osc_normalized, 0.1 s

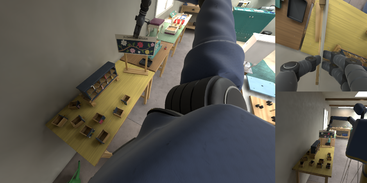R 822 -738 469, 25 19 -95, -59 80 0, 0, tips 0 -10 176, 15 10 177, -15 10 178. Base. Camera 111 -64 865, 43 -42 -80, -70 -71 0

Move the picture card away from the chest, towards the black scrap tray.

[-0.006, 0.001, -0.018, 0.000, 0.000, 0.000, 1.00, 0.000, 0.000, 0.000, 0.000, 0.000, 0.000, 0.000, 0.000, 0.000, 0.000, 0.000, 0.000]
